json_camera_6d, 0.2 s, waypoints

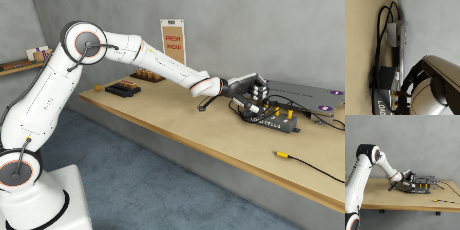R 367 -26 905, 80 59 -14, 54 -59 61, 0, tips 23 51 154, 26 80 155, 9 62 96, -15 59 84, -32 59 76. Camera 475, -9 -89 -45
{"arm": {"position": [0.367, -0.026, 0.905], "rotation": [-0.275, 0.559, 0.782, 0.538, -0.585, 0.607], "gripper": 0.000, "thumb": [0.023, 0.051, 0.154], "index": [0.026, 0.080, 0.155], "middle": [0.009, 0.062, 0.096], "ring": [-0.015, 0.059, 0.084], "little": [-0.032, 0.059, 0.076]}}

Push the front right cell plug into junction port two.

{"arm": {"position": [0.367, -0.028, 0.905], "rotation": [-0.279, 0.557, 0.782, 0.538, -0.584, 0.608], "gripper": 0.021, "thumb": [0.025, 0.035, 0.155], "index": [0.024, 0.093, 0.156], "middle": [0.009, 0.062, 0.103], "ring": [-0.014, 0.058, 0.090], "little": [-0.031, 0.057, 0.081]}}
